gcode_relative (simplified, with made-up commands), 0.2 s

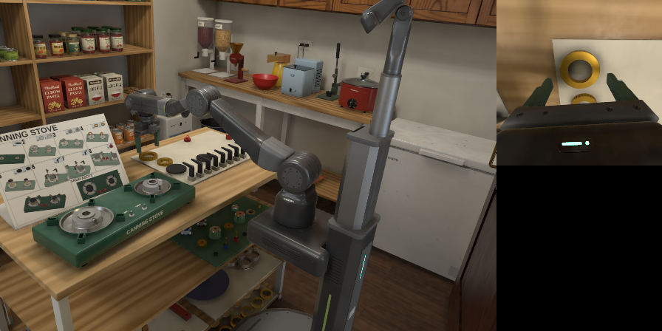R 823 39 63, 0 0 -100, 12 -99 0, 98. Base. Camera -493 1019 732, 55 -72 -42, -78 -63 7

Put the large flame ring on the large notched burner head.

G91 G1 X2.8 Y-1.8 Z-5.6 A0.0 B0.6 C0.0 S97.7
